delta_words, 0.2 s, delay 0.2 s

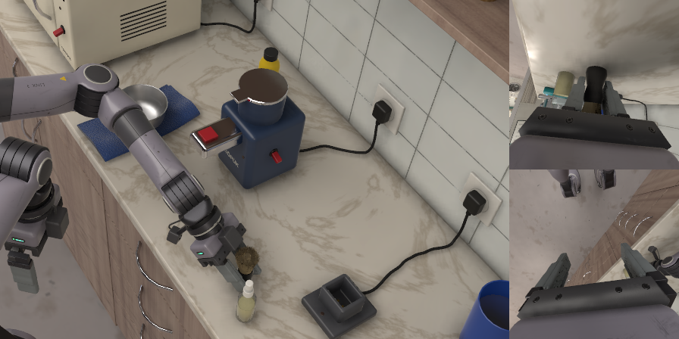R -232 987 650, 0 100 0, 19 0 98, 94. L 93 1246 796, 60 71 -35, 51 -1 86, 34. Camera 1277, 7 76 65, 100 -9 0

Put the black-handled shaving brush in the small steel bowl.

L left 2 up 6 away 1 close 7
